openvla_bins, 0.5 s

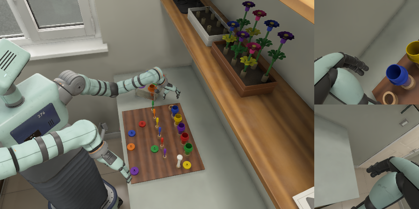R -139 240 772, -1 67 74, 83 41 -37, 81, tips 13 -10 103, 18 89 104, 3 90 105. L 85 -44 1317, -1 67 74, -99 9 -10, 70, tips 12 2 104, 18 -80 105, 3 -80 105. Base. Camera 1096, 1 -67 -74

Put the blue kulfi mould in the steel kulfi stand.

128 128 128 128 128 128 255 128 128 128 128 128 128 128 128 128 147 161 127 128 138 140 220 128 128 128 128 128 128 128 128 128 128 128 128
